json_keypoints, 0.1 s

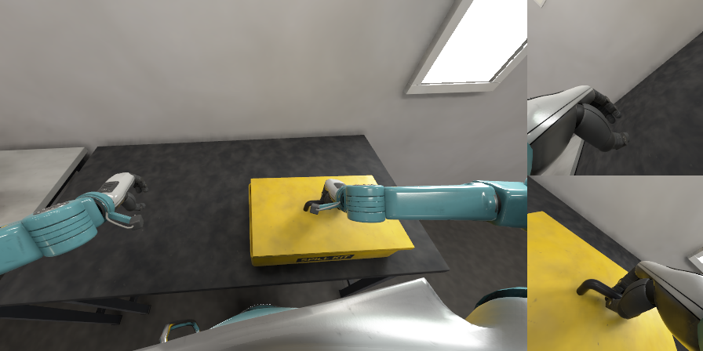R 374 -259 124, 3 4 -100, 94 -34 1, 0, tips 15 42 123, 21 50 125, 5 43 122. L 462 257 193, 29 0 -96, -96 0 -29, 31, tips 15 -24 124, 21 -70 125, 4 -70 125. Base. Head -11 50. Camera 114 -15 635, 62 -13 -77, -20 -98 0
{"right": {"points": [370.7, -264.5, 244.2, 364.4, -255.9, 124.3, 383.2, -262.8, 124.5], "thumb": [15.2, 41.9, 122.8], "index": [21.3, 50.0, 125.5], "middle": [4.8, 43.1, 121.5]}, "left": {"points": [426.9, 257.1, 308.1, 437.9, 257.3, 186.0, 486.4, 257.2, 200.9], "thumb": [15.4, -23.8, 124.0], "index": [21.1, -69.5, 125.3], "middle": [3.9, -69.6, 125.1]}, "base": [0.0, 0.0, 0.000], "head": [-0.200, 0.880]}

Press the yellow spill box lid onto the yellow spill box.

{"right": {"points": [366.9, -259.6, 242.2, 362.2, -251.5, 122.1, 381.6, -258.3, 122.7], "thumb": [19.4, 69.2, 108.9], "index": [18.4, 25.6, 112.3], "middle": [5.2, 35.7, 116.8]}, "left": {"points": [426.7, 257.1, 308.2, 437.6, 257.4, 186.0, 486.3, 257.3, 201.0], "thumb": [15.5, -23.8, 124.0], "index": [20.7, -68.9, 124.7], "middle": [4.2, -69.1, 124.8]}, "base": [0.3, 0.2, 0.000]}
